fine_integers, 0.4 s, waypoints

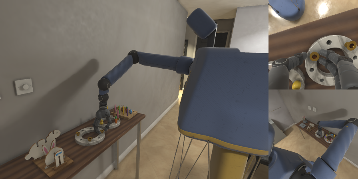R 719 71 48, 3 4 -100, 49 87 5, 37, tips 0 -31 177, 15 29 178, -15 29 178. Base. Camera 138 944 659, 34 -90 -26, -93 -36 3
71911,7092,4841,7996,30163,792,3714,0,-3052,17660,1517,2878,17790,-1517,2947,17833,0,0,0

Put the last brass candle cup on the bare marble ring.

71947,7084,6772,7996,30165,797,3841,0,-3112,17656,1517,2963,17786,-1517,3037,17829,-2,-5,2
